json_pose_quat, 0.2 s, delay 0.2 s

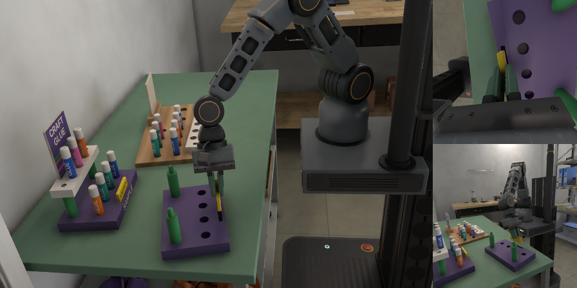R 379 346 86, -8 36 -93, 98 20 0, 7. Base. Camera 197 1151 678, 18 -85 -49, -98 -15 -10
{"arm": {"position": [0.379, 0.346, 0.086], "rotation": [0.145, -0.622, -0.761, -0.115], "gripper": 0.007}, "base": [0.000, 0.000, 0.000]}

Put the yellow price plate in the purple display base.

{"arm": {"position": [0.378, 0.354, 0.074], "rotation": [0.148, -0.607, -0.773, -0.113], "gripper": 0.008}}
